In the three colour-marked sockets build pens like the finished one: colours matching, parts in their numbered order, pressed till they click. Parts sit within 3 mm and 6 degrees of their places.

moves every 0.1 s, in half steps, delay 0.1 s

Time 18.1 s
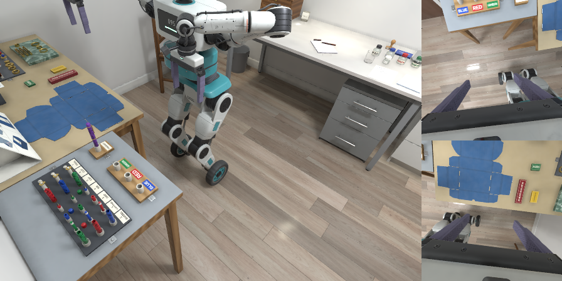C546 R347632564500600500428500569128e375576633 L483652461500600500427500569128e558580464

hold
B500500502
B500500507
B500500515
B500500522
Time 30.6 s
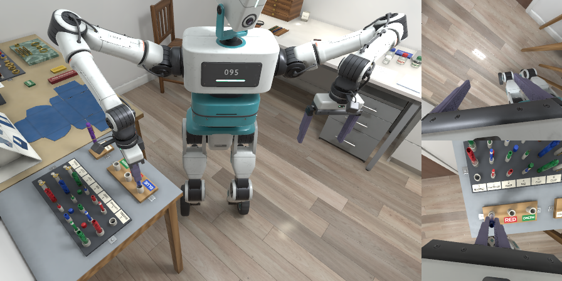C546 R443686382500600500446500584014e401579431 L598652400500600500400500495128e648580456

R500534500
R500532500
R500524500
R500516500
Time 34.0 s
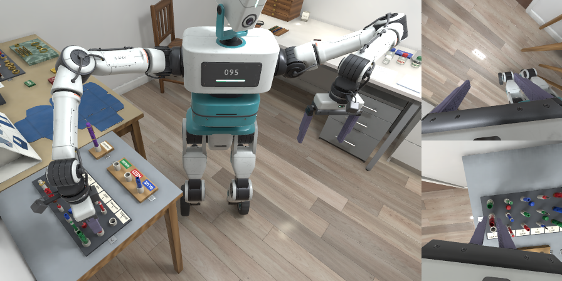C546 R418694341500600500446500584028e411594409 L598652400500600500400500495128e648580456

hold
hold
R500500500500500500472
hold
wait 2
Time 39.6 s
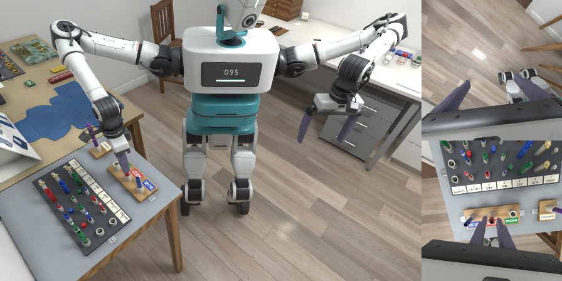C546 R429684394500600500446500584028e388592452 L598652400500600500400500495128e648580456

R480460439
R470468417
R469476403
R470484398
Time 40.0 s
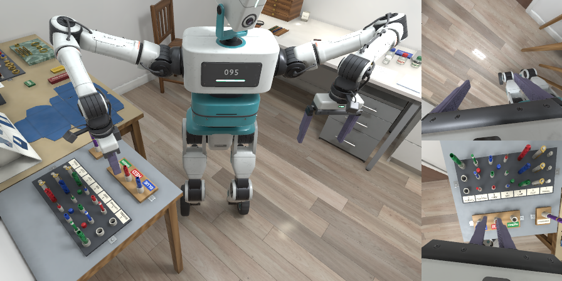C546 R424676379500600500446500584028e393586442 L598652400500600500400500495128e648580456

R470490398
R468496399
R465502397
R463506398
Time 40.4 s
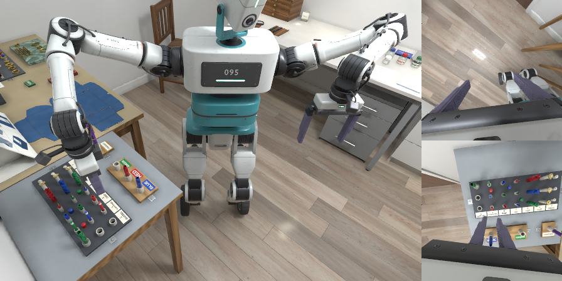C546 R418674357500600501446500584028e402584424 L598652400500600500400500495128e648580456

R466514401
R469524411
R474534430
R483542457
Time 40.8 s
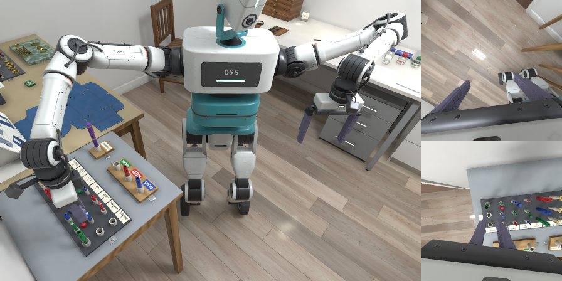C546 R412678337501600501446500584028e412592408 L598652400500600500400500495128e648580456

R488550478
R494558491e509522485
R498554499498500501500e514508484
R500540500e521496486
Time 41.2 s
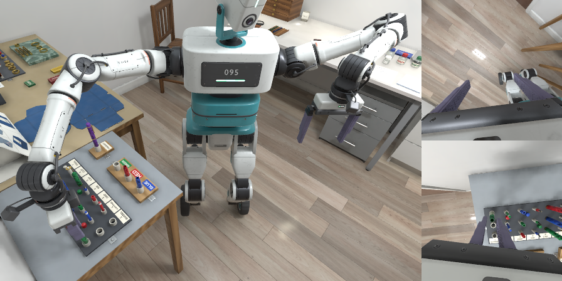C546 R410689333500600500446500584028e416598403 L598652400500600500400500495128e648580456

R498524501e518494489
R498512501e513494493
R498506501e507496496
hold
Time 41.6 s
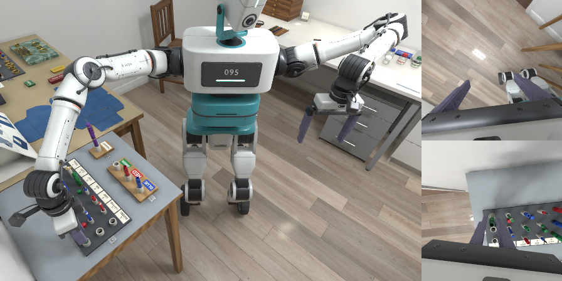C546 R410694333500600500446500584028e419597401 L598652400500600500400500495128e648580456

hold
hold
R500500500500500500472
hold
hold
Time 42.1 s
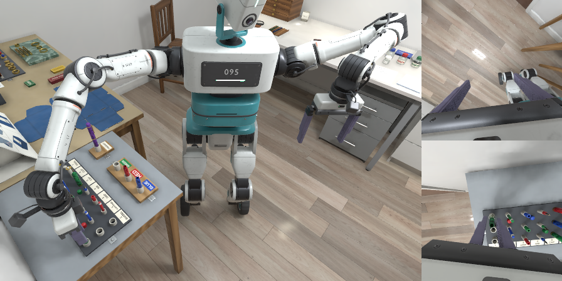C546 R410694332500600500446501584018e419597401 L598652400500600500400500495128e648580456

hold
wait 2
R500494500
R501482502
R501462502
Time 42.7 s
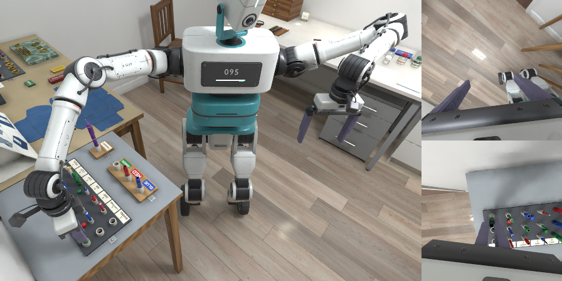C546 R410693332500600500446501584014e419596401 L598652400500600500400500495128e648580456

R501440502e492474517
R500430516e483464529
R503432536e474452544
R505442559
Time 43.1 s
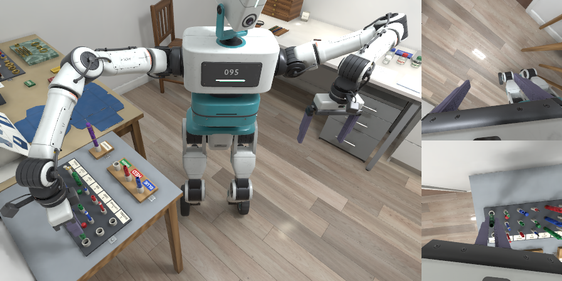C546 R410681335500600499446501584014e415587408 L598652400500600500400500495128e648580456

R507452581
R506466596
R508476601
R508486603
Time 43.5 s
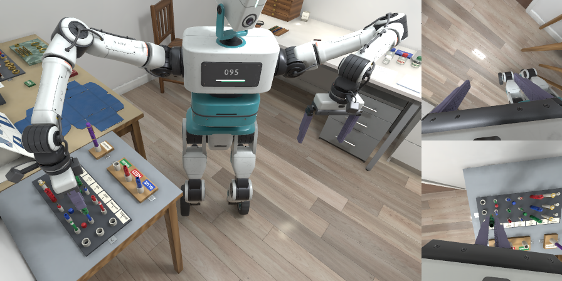C546 R411671353500600498446501584014e406576427 L598652400500600500400500495128e648580456

R508492603e471478588
R509498605e477482587
R509502605e479488588
R509508605e485490586
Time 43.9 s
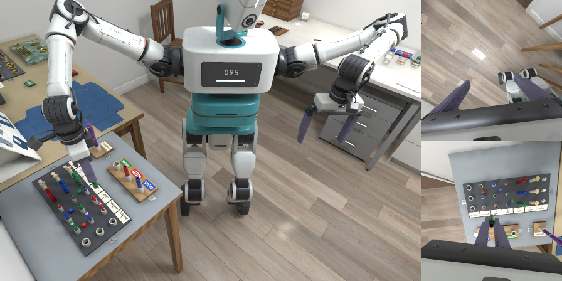C546 R413670375500600498446502584014e400573447 L598652400500600500400500495128e648580456

R506514604e493490584
R505520600e502488578
R506526596e509484568
R506532579e513486548
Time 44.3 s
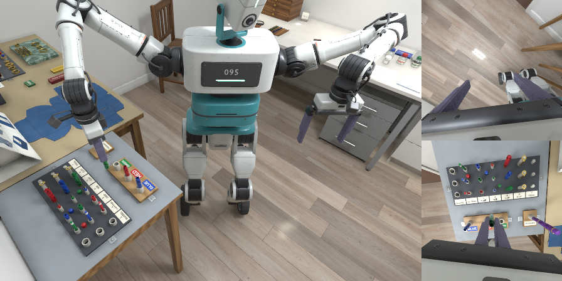C546 R414673397500600499446501584014e399570465 L598652400500600500400500495128e648580456

R503538553
R501536529
R501530510
R501522502
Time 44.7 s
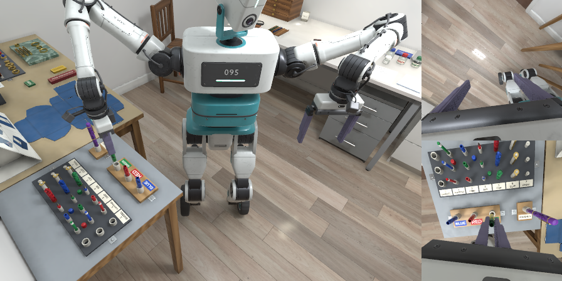C546 R415681407500600499446501584014e400570467 L598652400500600500400500495128e648580456

R500514500
R498506499
R500502500
hold
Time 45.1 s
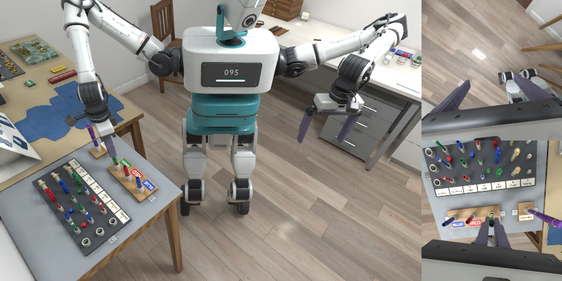C546 R415683407500600500446500584014e399571465 L598652400500600500400500495128e648580456

R500500500
hold
R499502498
R499506498
R500512500
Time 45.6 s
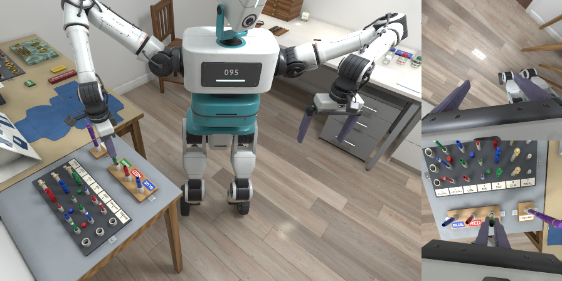C546 R415684407500600500446500584014e399571465 L598652400500600500400500495128e648580456

R500522500
R500530500
R498534501
R500530500
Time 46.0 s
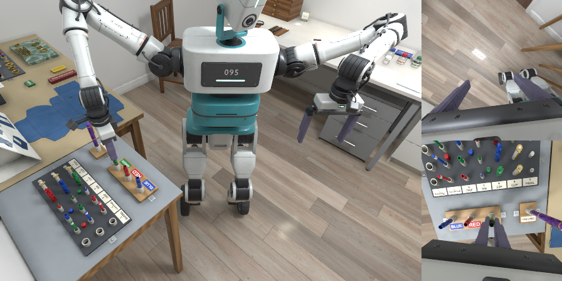C546 R415689407500600500446500584014e397574461 L598652400500600500400500495128e648580456

R500520500
R500510500
R500506500
hold
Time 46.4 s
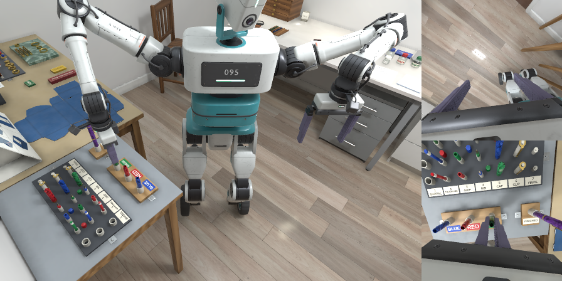C546 R415692407500600500446500584014e396575460 L598652400500600500400500495128e648580456

hold
R500500500
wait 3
R500502500500500500510
hold
hold
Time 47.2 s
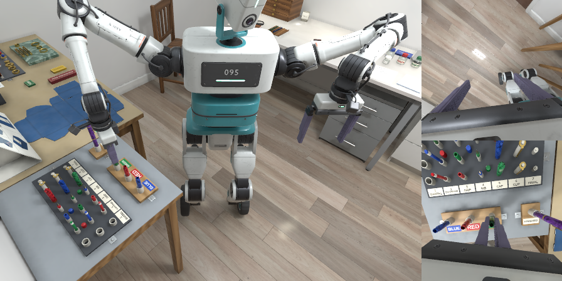C546 R415692407500600499446501584014e396575460 L598652400500600500400500495128e648580456

hold
hold
hold
R500494500
R500484500
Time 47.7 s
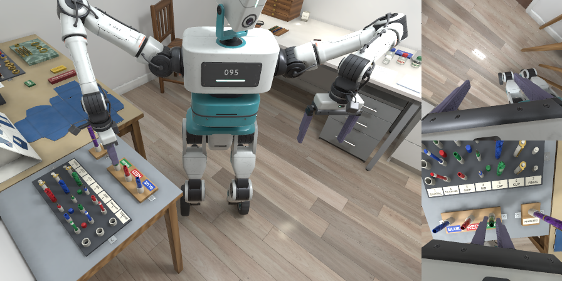C546 R415692407500600500446501584024e396575460 L598652400500600500400500495128e648580456

R500470500
R499454498
R497446488
R495450466
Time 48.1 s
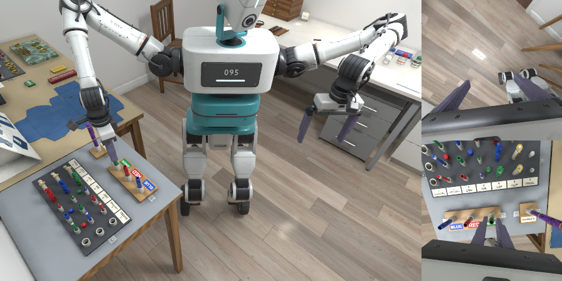C546 R415685407500600499446501584024e398571465 L598652400500600500400500495128e648580456

R491462440
R488476414e485522442
R486486398e488526422
R485496394e494526413
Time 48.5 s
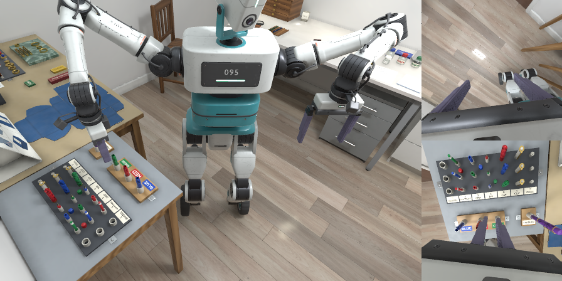C546 R413677392500600500446500584024e396575454 L598652400500600500400500495128e648580456

R483504395e504522412
R483510393e515520407
R485518392e525520407
R486526398
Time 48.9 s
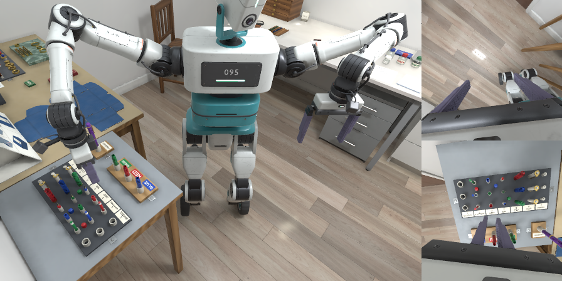C546 R410678369501600501446500584024e399580433 L598652400500600500400500495128e648580456

R487536410
R491542434
R494544460
R495536483
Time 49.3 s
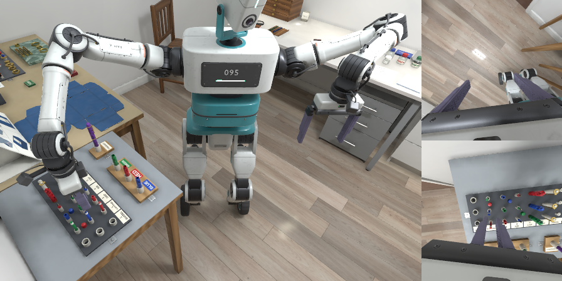C546 R408686352501600501446500584024e405587419 L598652400500600500400500495128e648580456

R498526494
R499516498
R500510500
R500504500
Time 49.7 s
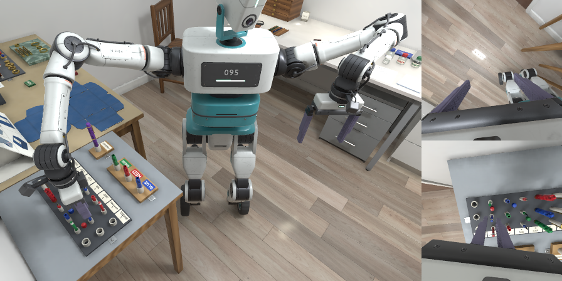C546 R408691351500600500446501584024e405589417 L598652400500600500400500495128e648580456

hold
hold
R500500500500500500476
hold
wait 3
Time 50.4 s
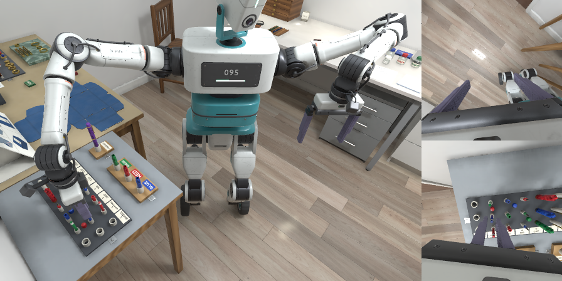C546 R408692351500600499446501584007e405589417 L598652400500600500400500495128e648580456

hold
R500494500
R500482500
R500464500
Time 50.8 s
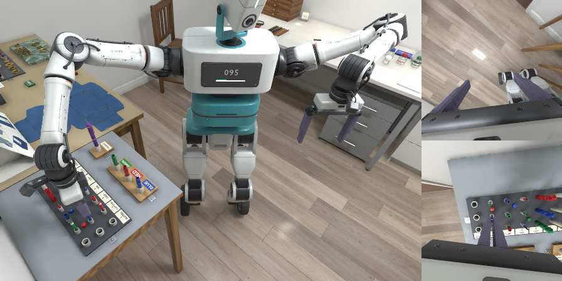C546 R408690351500600499446501584007e405588418 L598652400500600500400500495128e648580456

R500440500
R503422505
R513416511
R526422522
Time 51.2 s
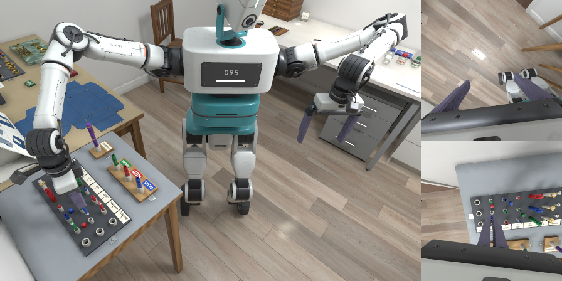C546 R409675352500600499446501584007e405582423 L598652400500600500400500495128e648580456

R545434538
R559446553
R570460562
R575474565
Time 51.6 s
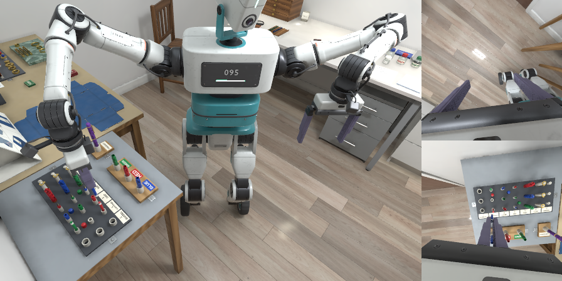C546 R421662363500600499446501584007e405573433 L598652400500600500400500495128e648580456

R577486567
R577498565e510472530
R572506562e510476522
R561514552e497498511
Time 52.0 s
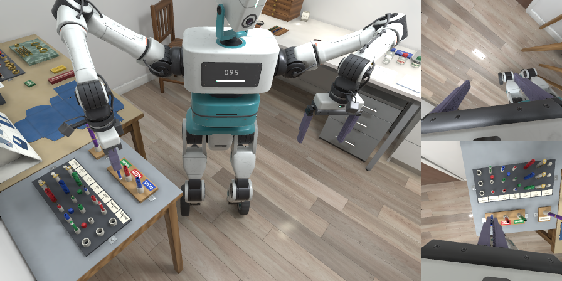C546 R437661377500600499446501584007e406567441 L598652400500600500400500495128e648580456

R542520535e486514502
R524526521
R510526508
R502522501
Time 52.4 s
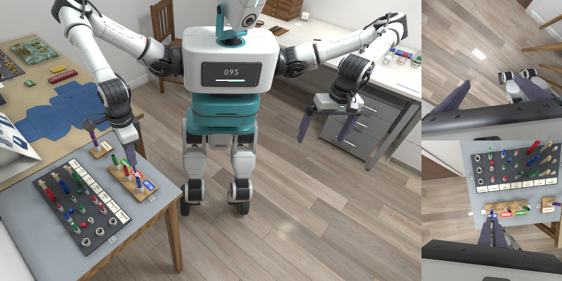C546 R443666382500600499446501584007e405569440 L598652400500600500400500495128e648580456

R500514500
R500508500
hold
hold
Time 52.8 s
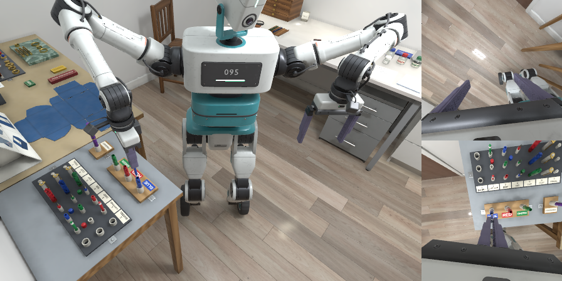C546 R443668382500600500446501584007e405569439 L598652400500600500400500495128e648580456

R499504498
R499510498
R500520500
R500532500
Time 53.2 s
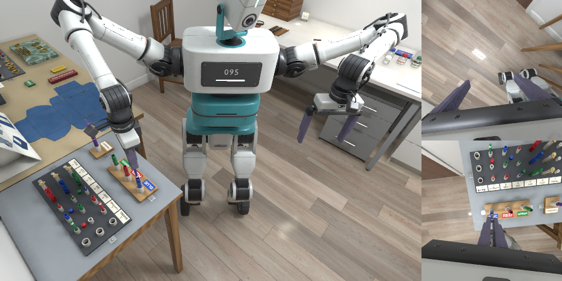C546 R443670382500600500446501584007e405570438 L598652400500600500400500495128e648580456

R500544500
R500552500
R500550500
R500540500
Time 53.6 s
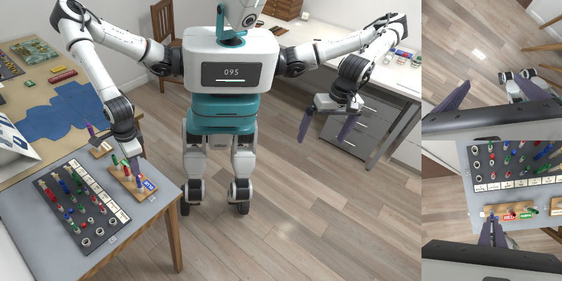C546 R443681382500600500446500584007e405573433 L598652400500600500400500495128e648580456

R500528500
R500518500
R500508500
R500502500
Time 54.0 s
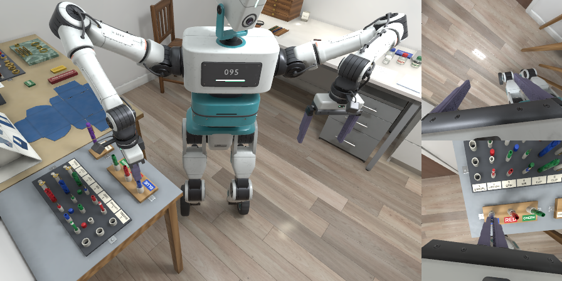C546 R443685382500600500446501584007e405574430 L598652400500600500400500495128e648580456

hold
hold
R500500500500500500514
hold
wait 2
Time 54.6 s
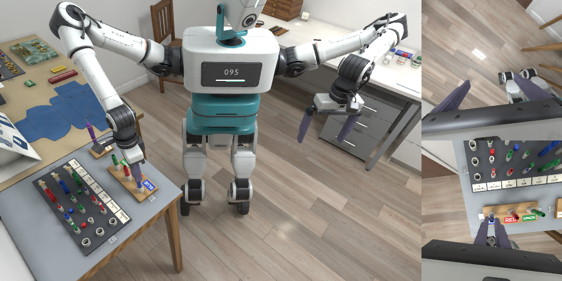C546 R443685382500600500446501584021e405574430 L598652400500600500400500495128e648580456

R498492499
R495480495
R481472484
R461472469
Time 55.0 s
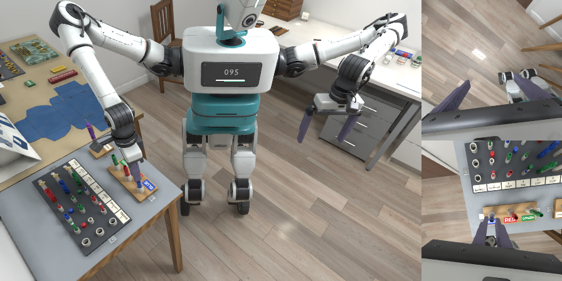C546 R441682380500600499446501584021e404574432 L598652400500600500400500495128e648580456

R440482453
R425498441
R420514438
R422526440
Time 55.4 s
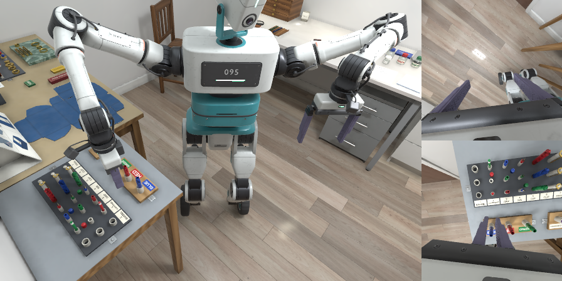C546 R426681368501600500446501584021e401579431 L598652400500600500400500495128e648580456

R435532449
R455536462
R474534478
R489530490
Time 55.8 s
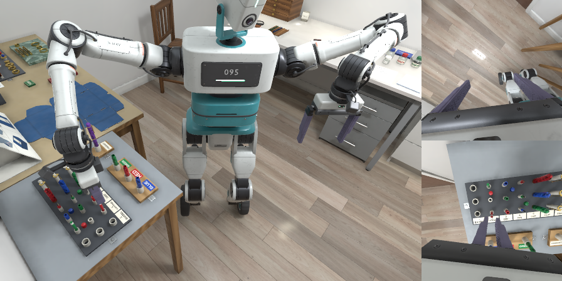C546 R416688360501600500446500584021e401585425 L598652400500600500400500495128e648580456

R497522497
R500514500
R500508500
hold
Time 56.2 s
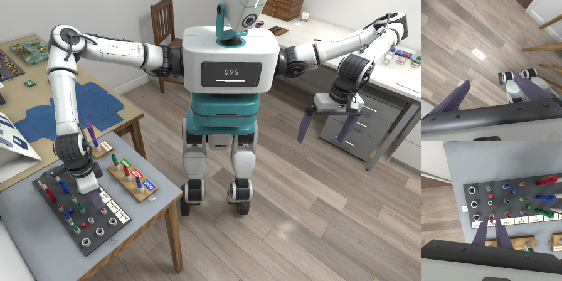C546 R415692360500600500446500584021e401586424 L598652400500600500400500495128e648580456

hold
hold
R502500501500500500479
hold
R500500500
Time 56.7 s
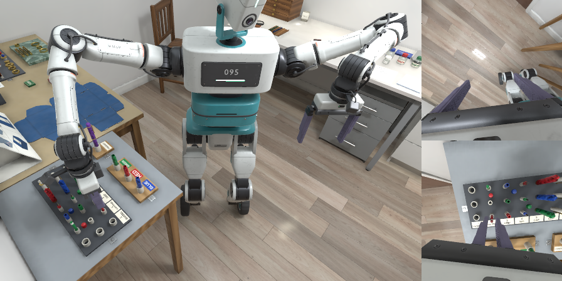C546 R416692360500600500446501584021e401586424 L598652400500600500400500495128e648580456

hold
hold
hold
R500492500
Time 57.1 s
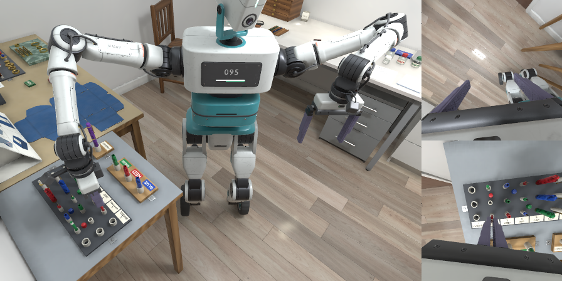C546 R416692360500600500446501584007e401586424 L598652400500600500400500495128e648580456

R500480500
R500460500
R501438502
R505422513
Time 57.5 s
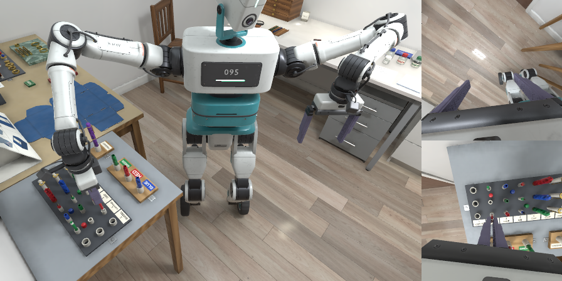C546 R416683360500600499446501584007e401583427 L598652400500600500400500495128e648580456

R512416530
R519424549
R526436568
R531452581e488482571
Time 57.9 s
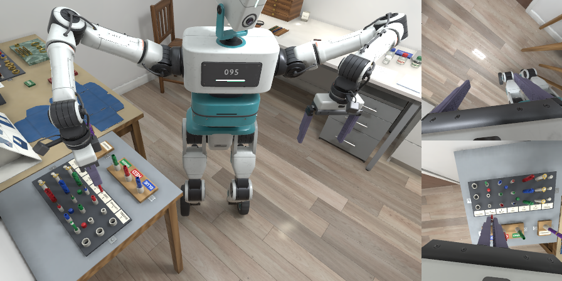C546 R420667370500600499446501584007e398578440 L598652400500600500400500495128e648580456

R535466588e488488573
R535482588e487498569
R532494583
R526508568
